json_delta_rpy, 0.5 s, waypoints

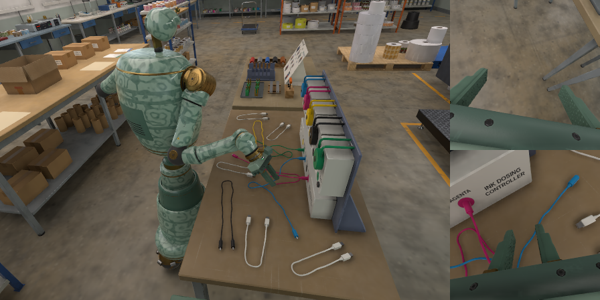R 32 -620 965, 12 -65 -75, -98 -20 1, 32. L 364 404 1038, 66 1 -75, 1 -100 0, 110. Base. Camera -657 -984 1674, 60 54 -58, 64 -77 -5

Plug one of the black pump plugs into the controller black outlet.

{"right": {"position": {"x": -174.3, "y": 7.0, "z": -12.7}, "rotation": {"roll": -0.5, "pitch": -0.1, "yaw": -36.1}}, "left": {"position": {"x": 0.0, "y": 0.1, "z": -0.1}}}
